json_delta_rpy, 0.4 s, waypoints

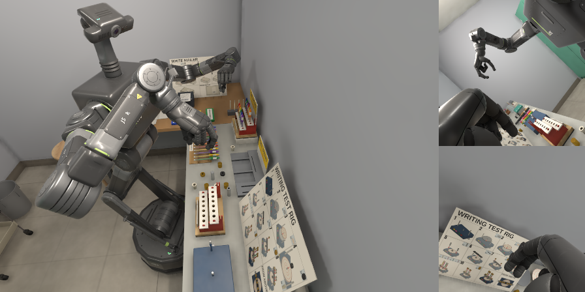R 396 -220 488, 0 0 -100, 100 1 0, 43, tips 15 18 124, 24 76 126, 6 76 126, -10 40 66, -21 39 59. L 321 337 357, 7 -59 -80, 13 80 -58, 8, tips 15 -30 125, 15 -63 125, 6 -44 74, -10 -40 66, -21 -39 59. Base. Camera 599 -689 928, -21 71 -67, 97 25 -4

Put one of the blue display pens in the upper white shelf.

{"right": {"position": {"x": 0.2, "y": -0.4, "z": 0.5}, "thumb": {"thumb_x": 0.2, "thumb_y": 0.0, "thumb_z": 0.0}, "ring": {"ring_x": 0.0, "ring_y": 0.0, "ring_z": -0.2}, "little": {"little_x": 0.3, "little_y": 0.0, "little_z": 0.1}}, "left": {"position": {"x": -48.7, "y": 61.6, "z": -126.9}, "rotation": {"roll": 1.9, "pitch": 8.6, "yaw": 8.4}, "index": {"index_x": 0.0, "index_y": -1.2, "index_z": 0.3}, "middle": {"middle_x": -0.1, "middle_y": 0.1, "middle_z": -0.8}, "ring": {"ring_x": 0.0, "ring_y": 0.0, "ring_z": 0.1}, "little": {"little_x": 0.5, "little_y": 0.0, "little_z": -0.8}}, "base": {"forward": -0.2, "left": -0.1, "turn_left": 0.0}}
